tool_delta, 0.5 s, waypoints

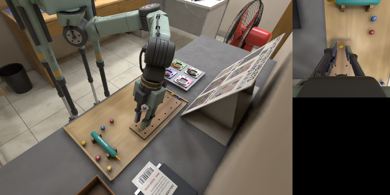R 0 455 322, -17 97 -19, -74 0 67, 25. Base. Camera 520, 2 72 69, 100 -3 0

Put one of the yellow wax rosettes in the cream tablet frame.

R500500501500507500500
